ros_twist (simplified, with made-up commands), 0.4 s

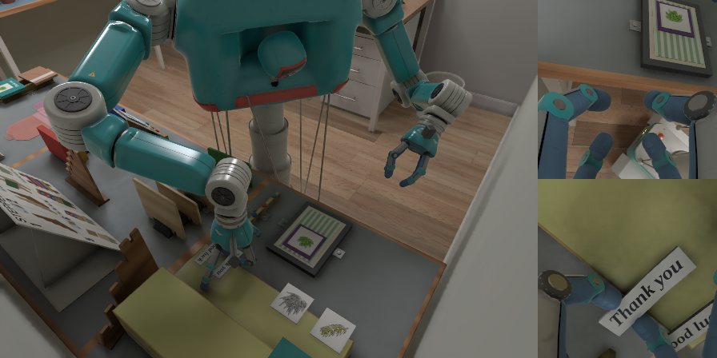R 474 -191 42, 3 -7 -100, -78 -63 2, 16, tips 0 -15 111, 87 0 116, 0 14 111, -85 0 117. L 390 218 99, 36 -66 -66, -11 -73 67, 39, tips 0 26 123, 26 0 123, 0 -26 123, -27 0 123. Camera 930 -203 691, -71 15 -68, 24 97 -3

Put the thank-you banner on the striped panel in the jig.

right_twist: {linear: {x: 0.001, y: 0.000, z: 0.024}, angular: {x: 0.00, y: 0.00, z: 0.00}}
right_gripper: {position: 0.001}
right_thumb: {thumb_x: 0.000, thumb_y: 0.002, thumb_z: -0.003}
right_index: {index_x: -0.011, index_y: 0.000, index_z: 0.007}
right_middle: {middle_x: 0.000, middle_y: 0.000, middle_z: 0.000}
right_ring: {ring_x: 0.010, ring_y: 0.000, ring_z: 0.005}
left_twist: {linear: {x: 0.000, y: 0.000, z: 0.000}, angular: {x: 0.00, y: 0.00, z: 0.00}}
left_gripper: {position: 0.039}
left_thumb: {thumb_x: 0.000, thumb_y: 0.000, thumb_z: 0.000}
left_index: {index_x: 0.000, index_y: 0.000, index_z: 0.000}
left_middle: {middle_x: 0.000, middle_y: 0.000, middle_z: 0.000}
left_ring: {ring_x: 0.000, ring_y: 0.000, ring_z: 0.000}
